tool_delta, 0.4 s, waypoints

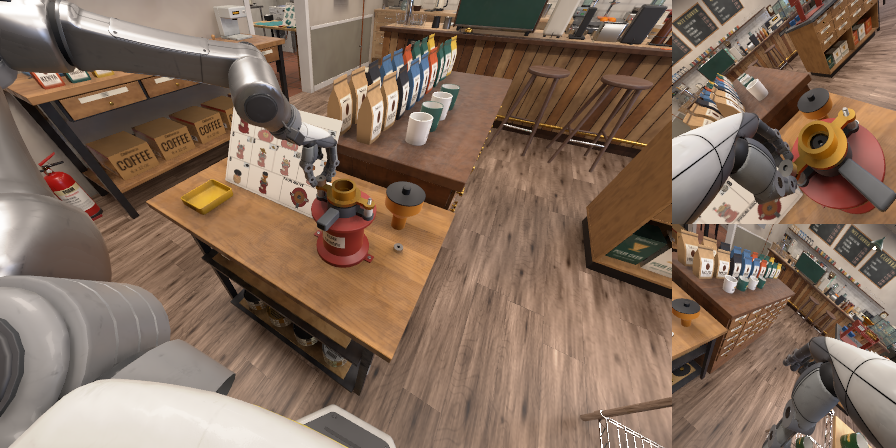R 500 102 76, 0 100 0, 42 0 91, 104, tips 9 -10 133, 25 112 135, 7 113 135, -11 113 131. L -38 336 483, 0 100 0, -71 0 -70, 20, tips 15 -32 134, 26 -68 136, 7 -68 136, -11 -44 71. Base. Head 25 45. Camera 546, 0 71 70, 100 0 0

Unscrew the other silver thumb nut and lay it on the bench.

R500500500500500500500 L500501501500500494482t503474491i498512496m499513494r500500497 B500500500
